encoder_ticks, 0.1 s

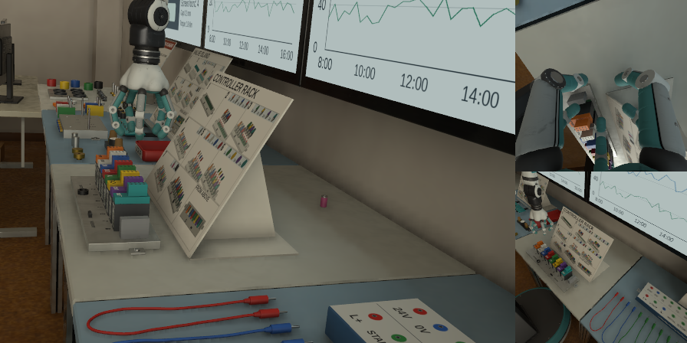R joints -35 67 121 1 -6 102, 327 188 897, -1 -1 -100, 38 -93 1, 75, tips 0 -45 146, 44 -14 146, 27 37 146, -27 37 146, -44 -14 146. Torso joints 983. Base. Camera 124 -1185 1160, 32 92 -24, 95 -31 9
1650,2805,3420,2056,1976,3209,75,0,-45,146,44,-14,146,27,37,146,-27,37,146,-44,-14,146,983,0,0,2048

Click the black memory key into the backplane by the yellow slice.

1648,2820,3373,2083,2014,3300,75,0,-46,146,44,-14,146,27,37,146,-26,37,146,-44,-14,146,983,0,0,2048
